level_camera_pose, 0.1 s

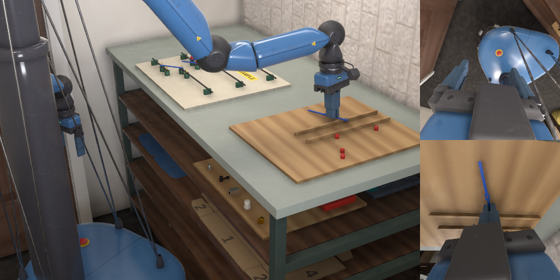R 319 697 1476, 7 99 -8, 76 0 65, 4. L -504 912 1722, 0 100 0, 79 0 -62, 94. Base. Camera 1508, -2 46 89, 100 4 0
R580674619507599492576500565004 L374728681500600500579500438094 B500500500

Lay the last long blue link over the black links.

R579671619506600493576500565000
